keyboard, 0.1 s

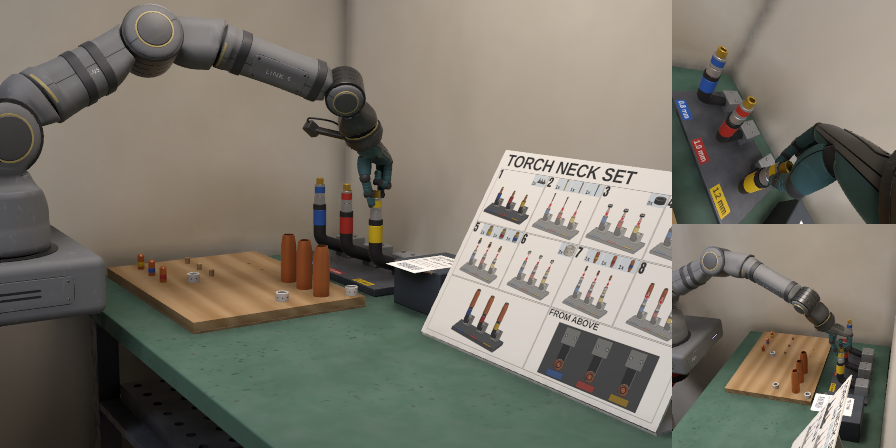R 69 238 1527, 0 100 0, 62 0 78, 4, tips 10 27 104, 14 51 105, 5 38 53. Base. Camera 396, 0 18 98, 100 -1 0

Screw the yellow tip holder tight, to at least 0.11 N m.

> e1 x4
